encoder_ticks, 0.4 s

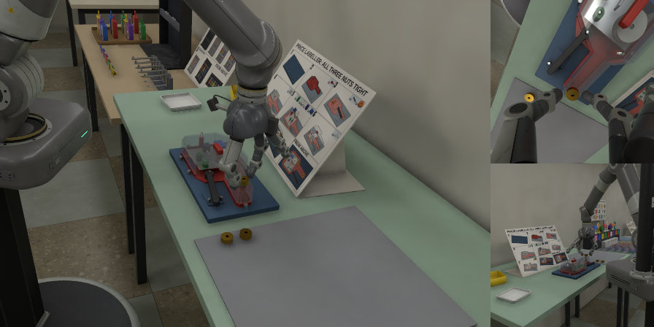R joints -10 20 -8 111 -12 57 -76, 553 31 950, 0 0 -100, 48 88 0, 34, tips 0 -30 176, 30 125 156, 0 28 178, -30 125 156. Torso joints 718. Base. Camera 608 -770 1450, -6 86 -51, 99 12 9
1933,2278,1961,3309,1914,2699,1186,34,0,-30,176,30,125,156,0,28,178,-30,125,156,718,0,0,2048

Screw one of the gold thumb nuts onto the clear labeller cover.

2025,2277,2067,3308,1868,2698,677,34,0,-31,176,30,125,156,0,27,178,-30,126,156,718,0,0,2048
